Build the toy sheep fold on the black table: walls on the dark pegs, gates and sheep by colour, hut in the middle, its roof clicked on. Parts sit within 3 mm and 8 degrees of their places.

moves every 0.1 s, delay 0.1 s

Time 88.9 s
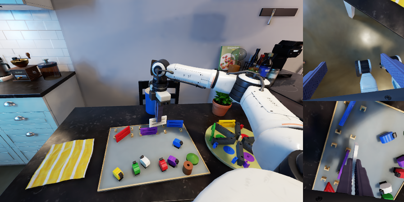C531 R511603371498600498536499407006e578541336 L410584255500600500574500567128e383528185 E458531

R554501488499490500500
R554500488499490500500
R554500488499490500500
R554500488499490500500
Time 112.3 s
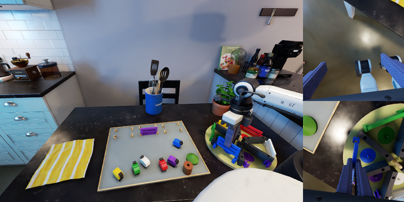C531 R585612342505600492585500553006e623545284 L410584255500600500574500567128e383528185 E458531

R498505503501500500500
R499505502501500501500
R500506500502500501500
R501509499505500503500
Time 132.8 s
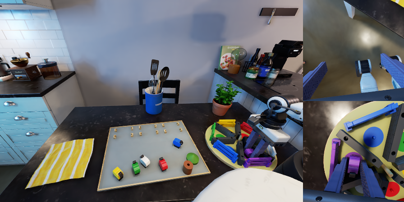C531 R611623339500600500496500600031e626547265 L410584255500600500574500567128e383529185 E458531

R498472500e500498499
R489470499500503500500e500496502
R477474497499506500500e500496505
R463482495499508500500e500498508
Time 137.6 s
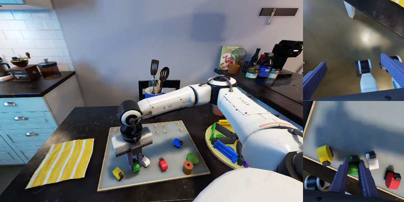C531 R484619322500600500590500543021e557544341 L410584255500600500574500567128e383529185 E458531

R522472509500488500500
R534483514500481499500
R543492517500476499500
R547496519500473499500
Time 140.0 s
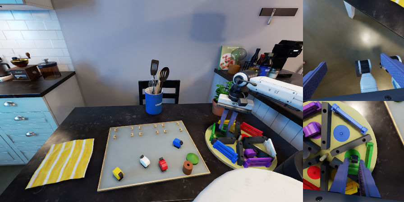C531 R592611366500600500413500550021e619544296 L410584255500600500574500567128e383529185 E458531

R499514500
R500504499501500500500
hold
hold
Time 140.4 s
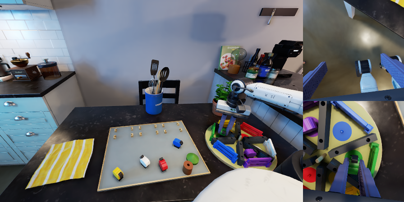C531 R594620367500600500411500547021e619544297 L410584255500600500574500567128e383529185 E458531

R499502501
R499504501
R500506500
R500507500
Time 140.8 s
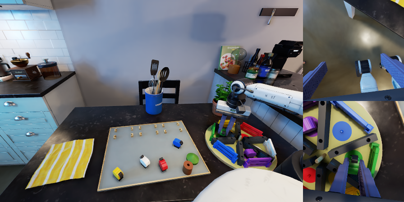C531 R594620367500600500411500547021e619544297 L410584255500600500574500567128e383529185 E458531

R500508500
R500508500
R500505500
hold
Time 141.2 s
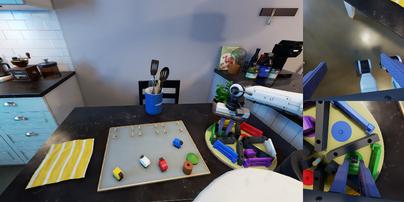C531 R594623367500600500412500547021e619544297 L410584255500600500574500567128e383529185 E458531

hold
R500502500500500500510
R500501500
R500500500
Re500505499
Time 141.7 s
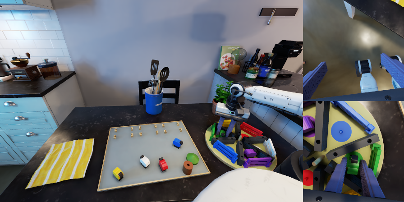C531 R594623367500600500411500547031e619544297 L410584255500600500574500567128e383529185 E458531

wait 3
R500500500
hold
hold
R500486500
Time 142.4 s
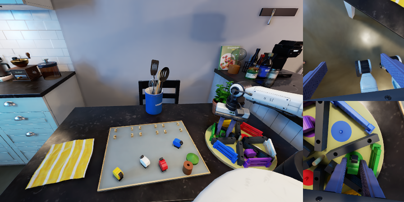C531 R594623367500600500412500547031e619545297 L410584255500600500574500567128e383529185 E458531

R498472500
R491468497500498500500
R482472493499495500507
R470480487499491500500
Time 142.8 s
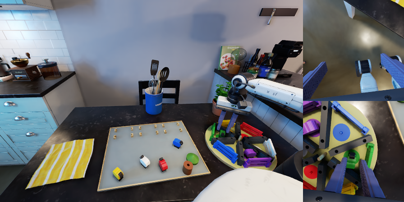C531 R592614367500600500411500546031e619545296 L410584255500600500574500567128e383529185 E458531

R458489483500487500500
R452496481500486500500e495502509
R451499481500485500500e494503512
R450500481500484501500
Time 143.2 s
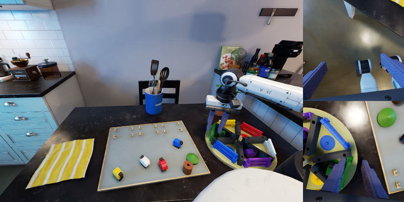C531 R573608359501600500404500527038e618544298 L410584255500600500574500567128e383529185 E458531

R450500480499484501500
R449500480499484500500
R449501480500484500500
R450501480500484501500
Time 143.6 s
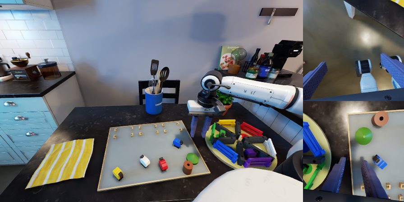C531 R550608350501600500400501502038e613543307 L410584255500600500574500567128e383528185 E458531

R450500480499484501500
R450500480499484501500
R450500480500484501500
R450500480500484500500e462495531
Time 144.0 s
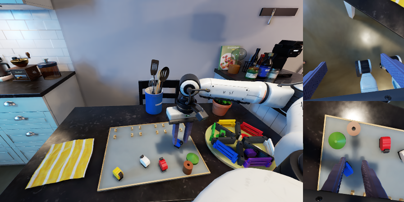C531 R531608342501600500402500481038e603542320 L410584255500600500574500567128e383528185 E458531

R450500480500483500500e457493531 Le500497498
R449500481499484501500
R450500481499484501500
R450500480500484501500
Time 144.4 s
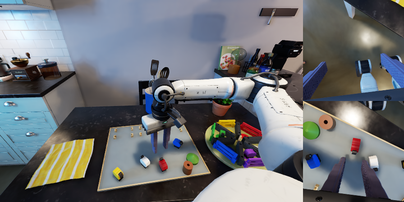C531 R506608332501600500411500454038e584540333 L410584254500600500574500567128e383528185 E458531

R450500480500484501500
R449500480500485501500e446495512
R450501480500485500500
R453505482500486500500
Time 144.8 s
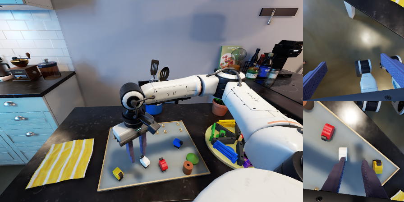C531 R484608323501600500424501435038e560539341 L410584255500600500574500567128e383528185 E458531

R459510484500488501500
R471515488500492501500
R483517493500495501500
R492512497
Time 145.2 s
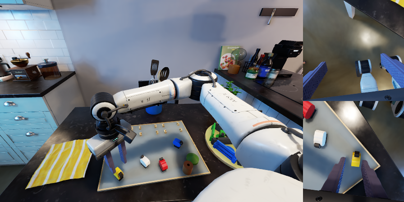C531 R469613317501600500436501423038e540540341 L410584255500600500574500567128e383528185 E458531

R498504500
hold
hold
R500512500
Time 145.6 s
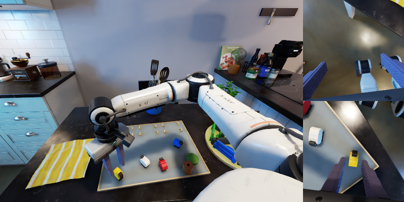C531 R467615316500600500437500423038e538542341 L410584255500600500574500567128e383528185 E458531

R500523501
R501524500
R501519500
R500511500
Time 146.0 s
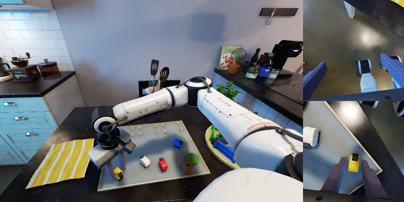C531 R468624316500600500437500423038e538545341 L410584255500600500574500567128e383528185 E458531

hold
hold
R500499500500500500462
hold
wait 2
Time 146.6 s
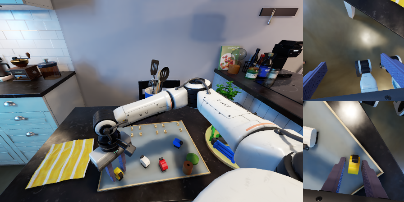C531 R468625316500600500437500423038e538547341 L410584255500600500574500567128e383528185 E458531

hold
hold
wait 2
R500486500
R501472500
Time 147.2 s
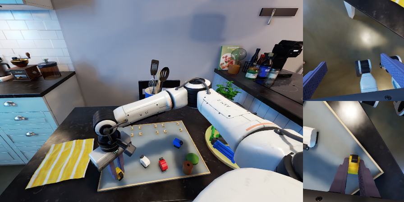C531 R468625317500600500437500423021e538547341 L410584255500600500574500567128e383528185 E458531

R509467503500503500500
R519471508500508500500e523483502
R532479514500514500500
R544488518499518499500
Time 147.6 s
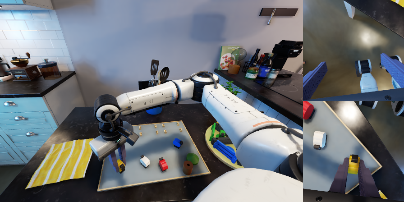C531 R472613318499600500432500426021e543540341 L410584255500600500574500567128e383528185 E458531

R549494521499521500500
R551497522500523500500
R551498521500524499500
R551498521500525499500
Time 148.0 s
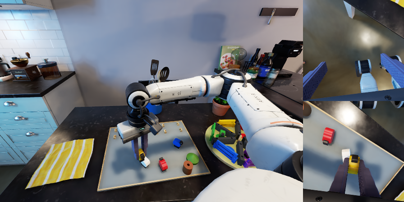C531 R492609327499600500413499451021e567539339 L410584255500600500574500567128e383528185 E458531

R551499522500526499500
R551499522500526499500
R551498522500526499500
R551498521500526499500
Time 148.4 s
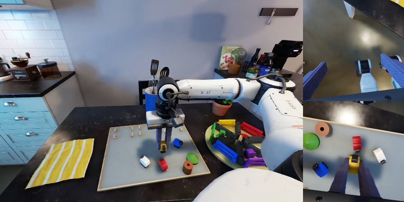C531 R512608336499600500401499483021e590541330 L410584255500600500574500567128e383528185 E458531

R551498521500527499500
R551498522500527499500
R551498522500527500500
R552499522501527500500e523505471 Le500500501
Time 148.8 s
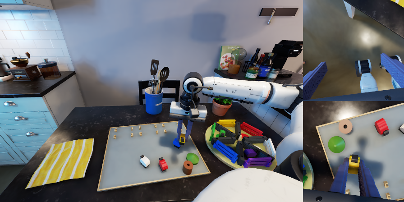C531 R537607346500600499404500529021e606542316 L410584255500600500574500567128e383528185 E458531

R551499521501527499500
R550498521500527499500
R551498522500526499500
R551498522500526499500
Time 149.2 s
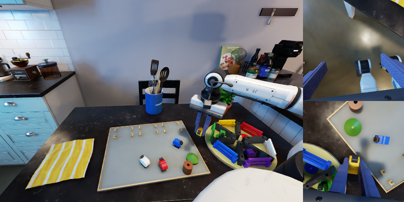C531 R560607356499600500424500565021e615544305 L410584255500600500574500567128e383528185 E458531

R551498521500525499500e505503490
R551498522501525500500e504504492
R551498522501524500500e502503496
R551499522500523499500
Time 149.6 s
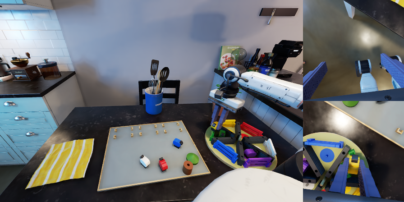C531 R582606366499600499455500589021e618545300 L410584255500600500574500567128e383528185 E458531

R549502521500522499500
R546507520501520499500
R535516516501515499500
R523525511501509499500
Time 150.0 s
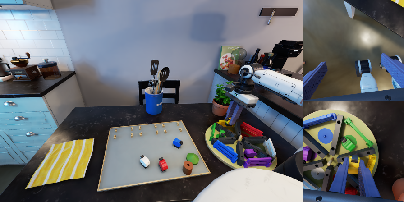C531 R604607375499600499487501599021e617544301 L410584255500600500574500567128e383528185 E458531

R511529506501504499500
R503526502
R500515500
hold
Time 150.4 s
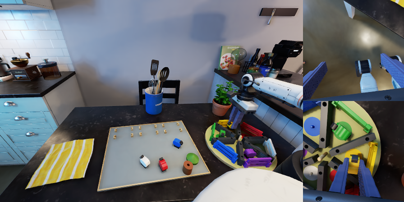C531 R611618378500600500496500600021e616544303 L410584255500600500574500567128e383528185 E458531

R499500500
Re500503499
hold
hold
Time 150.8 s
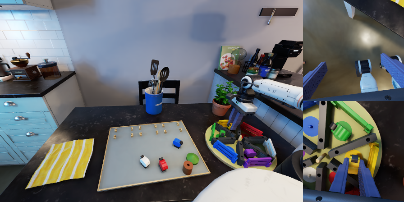C531 R610619378500600500496500600021e616544303 L410584255500600500574500567128e383528185 E458531

R500501500
R500504500
R500506500
R500507500
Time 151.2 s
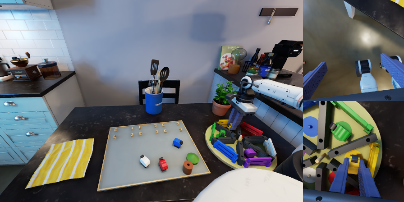C531 R610620378500600500496500600021e616544303 L410584255500600500574500567128e383528185 E458531

R500508500
R500508500
R500505500
hold
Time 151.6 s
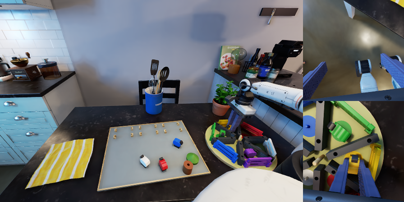C531 R610623378500600500496500600021e615544303 L410584255500600500574500567128e383528185 E458531

hold
R500502500500500500510
R500501500
R500500500
hold
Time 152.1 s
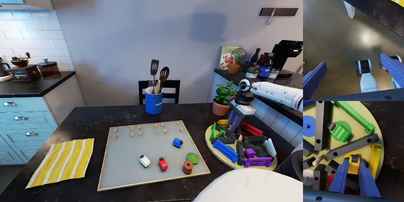C531 R610623378500600500496500600031e615544304 L410584255500600500574500567128e383528185 E458531

hold
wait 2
R500487500
R499475500
R493471498500502500500
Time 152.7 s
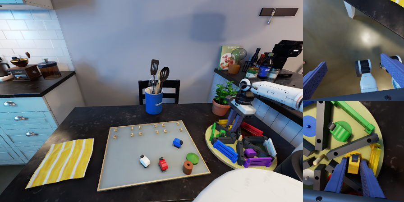C531 R610622378500600500496500600031e616544303 L410584255500600500574500567128e383528185 E458531

R484472495499503500507e501502496
R472479492499506500500e501503498
R462488489500508500500e502500497
R455495487500510500500e500500500
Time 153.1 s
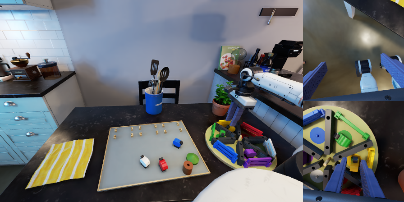C531 R603609376500600500501500600031e616545302 L410584255500600500574500567128e383528185 E458531

R452499486500512500500e499501502
R451500486500513500500e497500505
R451500485499513501500e495499509
R451500486499514501500e493498512
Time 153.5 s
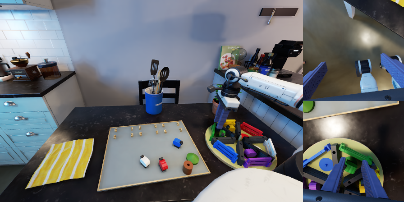C531 R583608370501600501518499598038e616544302 L410584255500600500574500567128e383528185 E458531

R452501486500514501500e491499514
R451500486500513501500
R451500486500513501500
R451500486500513501500
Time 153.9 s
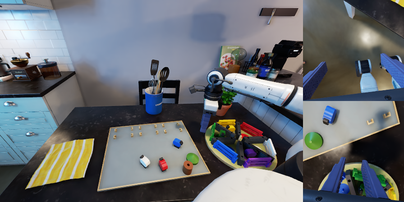C531 R561608363500600500538499593038e612544308 L410584255500600500574500567128e383528185 E458531

R452501486499513501500
R456506487499511500500
R462511489500509500500
R473515492500506501500
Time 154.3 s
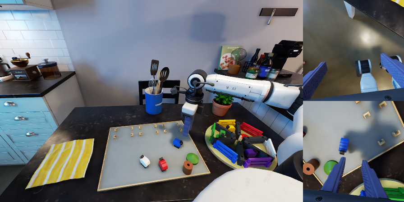C531 R541609357501600500554500584038e604542318 L410584255500600500574500567128e383528185 E458531

R485516495
R494510498500501501500
hold
R500500500
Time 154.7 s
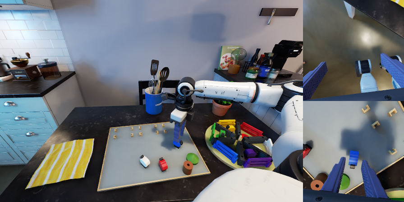C531 R532615354500600500559500581038e600542322 L410584255500600500574500567128e383528185 E458531

hold
R500502500
R500512500
R500522500500499500500
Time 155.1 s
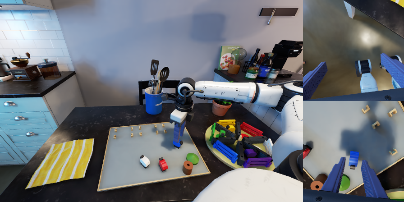C531 R532616354500600500559500581038e600542322 L410584255500600500574500567128e383528185 E458531

R500524500
R500519501
R500510500
R500503500
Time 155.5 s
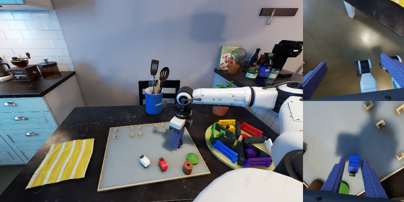C531 R533625354500600500558500581038e599543323 L410584255500600500574500567128e383528185 E458531

hold
R500500500500500500462
hold
hold
hold
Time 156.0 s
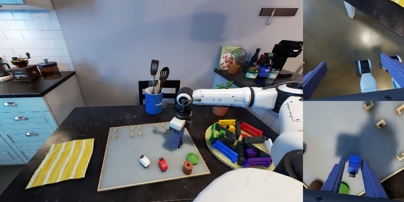C531 R532625354500600500558500581036e599543323 L410584255500600500574500567128e383528185 E458531

hold
hold
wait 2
R501488500
R504476500
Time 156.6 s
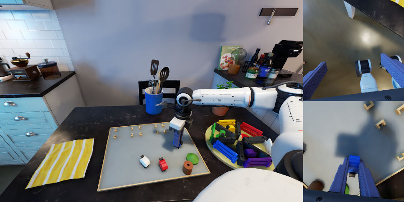C531 R533625354500600500558500581021e599543323 L410584255500600500574500567128e383528185 E458531

R514473498500502500500
R526476497500504500500
R538481496500506500500
R545485495500508499500e527504468 Le500500500
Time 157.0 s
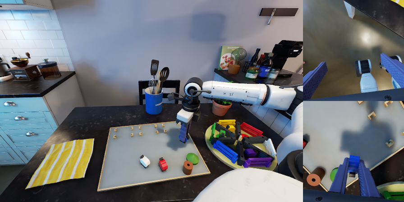C531 R541614354499600500561500579021e605542317 L410584255500600500574500567128e383528185 E458531

R549488494499509499500e525507465
R550489494499510500500
R550490494500511500500
R550491495500511499500
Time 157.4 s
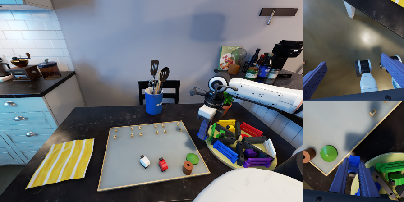C531 R562609351499600500572501569021e616545302 L410584255500600500574500567128e383528185 E458531

R551491495500510499500
R550492495500509499500e510504470
R546498495500508499500e508505473
R540506496500506499500e506503477
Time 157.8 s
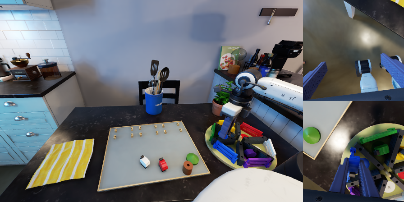C531 R582605349499600500581500559021e623546286 L410584255500600500574500567128e383528185 E458531

R527519497499504499500e504502484
R513531499e502501492
R505532500e501502496
R501525500501500500500e500503498
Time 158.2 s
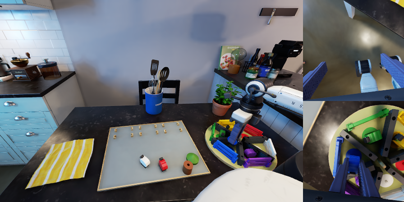C531 R594614348500600499584500554021e624547280 L410584255500600500574500567128e383528185 E458531

R499513500
hold
hold
hold
R500502500
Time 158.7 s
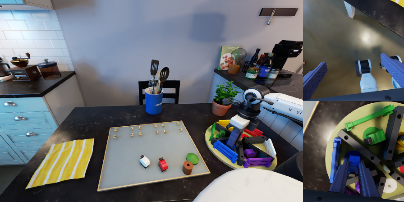C531 R594620348500600500584500554021e625548279 L410584255500600500574500567128e383528185 E458531

R500504501
R500505501
R500507500
R500508500
